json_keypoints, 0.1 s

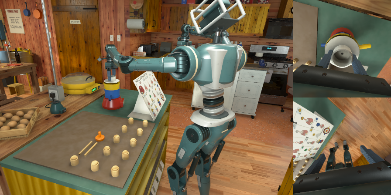R 395 -131 376, 0 0 -100, 0 -100 0, 110. L 596 380 225, 0 0 -100, 63 -77 0, 58. Base. Camera -599 882 566, 77 -53 -36, -56 -83 3
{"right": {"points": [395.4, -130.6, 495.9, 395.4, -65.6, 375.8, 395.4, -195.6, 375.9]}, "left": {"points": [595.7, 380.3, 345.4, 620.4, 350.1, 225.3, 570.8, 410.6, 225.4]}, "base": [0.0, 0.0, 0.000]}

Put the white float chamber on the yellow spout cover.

{"right": {"points": [395.5, -130.7, 495.8, 395.5, -65.7, 375.8, 395.5, -195.7, 375.8]}, "left": {"points": [595.6, 381.4, 341.4, 618.7, 353.0, 221.3, 572.2, 409.7, 221.4]}}
